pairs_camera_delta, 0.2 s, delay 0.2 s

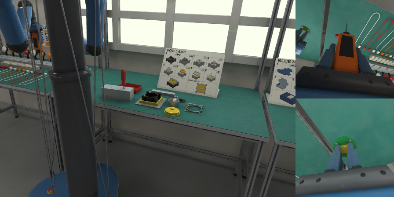R -488 -203 1588, -3 92 39, 77 27 -58, 17. L -719 -372 1449, 2 78 63, -98 -12 18, 46. Base. Camera 567, 3 -92 -40

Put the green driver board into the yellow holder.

R: position x=-12 y=+9 z=-14 rotation rx=-0.5 ry=-1.4 rz=-0.5 grip=-17 | L: position x=+1 y=-1 z=+0 grip=-10 | base forward=+0 left=+0 turn_left=+0.0
